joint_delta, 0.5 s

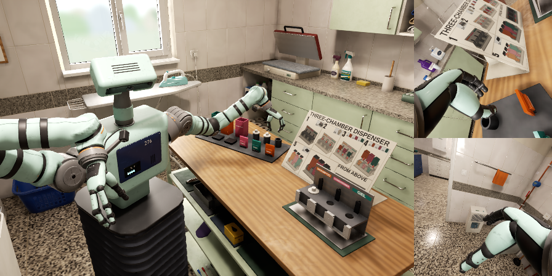R joints 11 126 36 144 -119 100 -78, 349 -260 339, 43 20 -88, 59 -80 11, 81, tips 13 -10 103, 18 89 104, 3 90 105. L joints -12 58 68 79 99 -110 9, 222 742 141, 1 0 -100, -94 -33 0, 30, tips 13 -18 104, 18 -61 105, 3 -61 105. Torso joints 272. Base. Camera 853 -536 760, -59 69 -43, 77 64 -3

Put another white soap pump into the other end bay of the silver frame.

R500500499500499501499500 L491561593234453545276499t500500500m500501500 B500500500
